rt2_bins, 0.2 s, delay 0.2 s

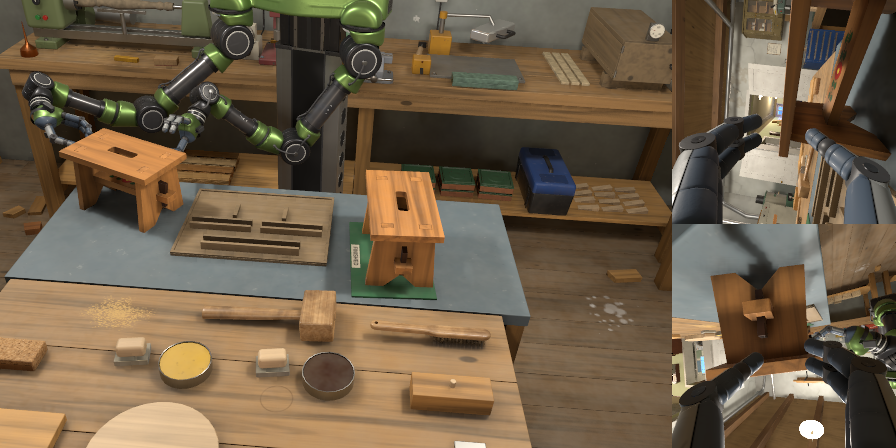R 600 -482 1034, 12 92 -38, -99 15 4, 45, tips 0 -31 145, 12 30 146, -12 31 146. L 538 -221 1049, 99 1 11, 11 -1 -99, 47, tips 0 32 145, 12 -32 147, -12 -32 147. Base. Camera 1951 661 1882, -80 -21 -57, -28 96 4

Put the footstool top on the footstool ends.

0 120 115 130 128 128 128 164 128 128 128 128 128 128 128 128 128 121 136 136 128 128 128 158 128 128 128 128 128 128 128 128 128 128 128 128
